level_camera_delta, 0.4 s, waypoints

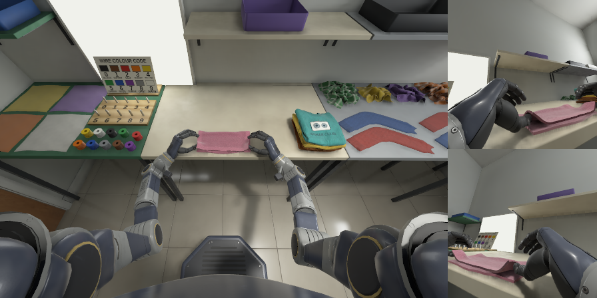R 124 602 460, -81 32 48, 0 -83 56, 30, tips 15 24 125, 21 70 125, 4 70 125, -13 70 122, -28 72 109. L -129 602 469, 82 32 47, 0 83 -56, 31, tips 15 -24 124, 21 -70 125, 4 -70 125, -13 -71 122, -27 -72 109. Base. Head 0 55. Camera 1406, 0 82 57, 100 0 0

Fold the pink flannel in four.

R528496501500500500507t500496500i500503500m500503500r500504500l500503500 L477496501500500500507t500503500i500497500m500497500r500497500l500496500 B500500500
